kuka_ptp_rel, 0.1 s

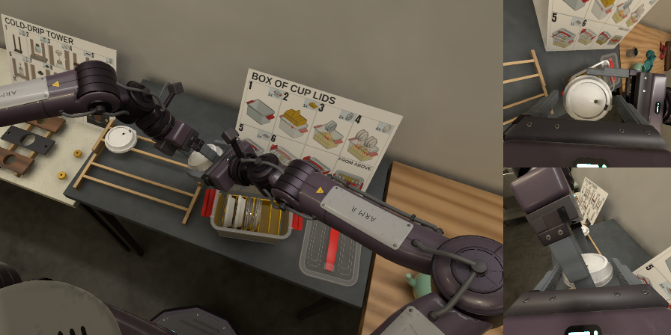R joints 110 31 -123 110 -9 4 -82, 496 94 243, 22 79 -58, 96 -27 0, 91. L joints 102 59 -101 111 -50 20 -40, 498 103 244, 13 -61 -78, -22 -79 58, 108. Torso joints 748. Base. Camera 150 -119 944, 46 13 -88, 37 -93 6

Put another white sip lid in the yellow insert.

R: PTP_REL {A1 0.83, A2 1.09, A3 0.31, A4 1.01, A5 -1.48, A6 0.08, A7 2.22}
R: GRIP(89.3)
L: PTP_REL {A1 1.55, A2 0.92, A3 0.02, A4 -1.10, A5 -2.35, A6 1.87, A7 -2.77}
